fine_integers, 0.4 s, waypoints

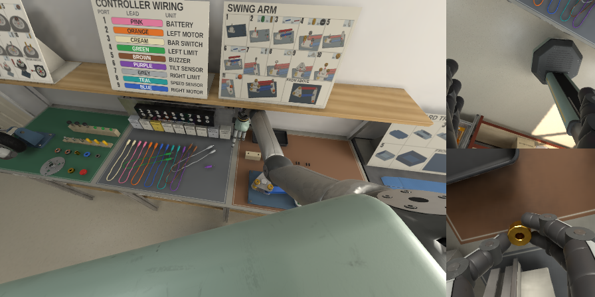R 652 -245 835, 1 0 -100, -85 53 -1, 18, tips 0 -19 144, 23 10 146, 0 17 146, -23 85 143. L 361 429 1302, 0 0 -100, 0 -100 0, 126, tips 0 76 145, 23 -74 147, 0 -74 147, -23 -74 147. Base. Head -13 56. Camera 124 -15 1538, 54 -13 -83, -22 -97 0
65190,-24536,83503,-15179,27433,-112,1812,0,-1922,14445,2303,979,14598,0,1660,14631,-2303,8483,14262,36110,42892,130239,31400,9,-37,12610,0,7573,14487,2303,-7405,14655,0,-7405,14655,-2303,-7405,14655,0,0,0,-2267,9760

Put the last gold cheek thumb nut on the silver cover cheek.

63204,-25078,83862,-11560,26687,-2213,325,0,-1158,14161,2303,343,14393,0,832,14345,-2303,8929,13948,36069,42899,130239,31393,9,-28,12610,0,7573,14486,2303,-7405,14655,0,-7405,14655,-2303,-7405,14655,-6,17,4,-2249,9761
